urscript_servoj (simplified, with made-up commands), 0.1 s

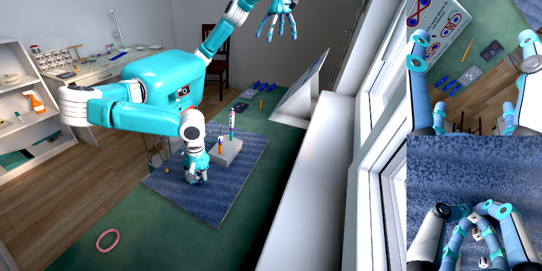R joints 112 83 -104 101 -72 76 54, 496 -372 24, 0 1 -100, -95 30 1, 9, tips 0 -11 122, 12 0 123, 0 11 123, -11 0 123. L joints 149 35 -117 35 -37 115 -62, 522 162 368, 0 0 -100, 0 -100 0, 126, tips 0 73 123, 73 0 123, 0 -73 123, -73 0 123. Torso joints 202. Base. Camera 767 -691 514, -48 64 -60, 82 57 -5
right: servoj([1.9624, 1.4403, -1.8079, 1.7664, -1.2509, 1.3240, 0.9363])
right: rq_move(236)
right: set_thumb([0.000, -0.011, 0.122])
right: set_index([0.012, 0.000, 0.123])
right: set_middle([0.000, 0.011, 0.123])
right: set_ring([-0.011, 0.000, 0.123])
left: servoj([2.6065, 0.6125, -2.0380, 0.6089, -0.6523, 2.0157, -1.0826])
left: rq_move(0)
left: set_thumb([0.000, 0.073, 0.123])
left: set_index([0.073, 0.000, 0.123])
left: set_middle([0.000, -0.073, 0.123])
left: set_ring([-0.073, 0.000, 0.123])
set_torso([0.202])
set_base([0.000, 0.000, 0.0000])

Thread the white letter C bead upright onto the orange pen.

right: servoj([2.0157, 1.4463, -1.7934, 1.7543, -1.2217, 1.3846, 0.8951])
right: rq_move(255)
right: set_thumb([0.000, -0.004, 0.118])
right: set_index([0.001, 0.000, 0.117])
right: set_middle([0.000, 0.000, 0.117])
right: set_ring([0.001, 0.000, 0.117])
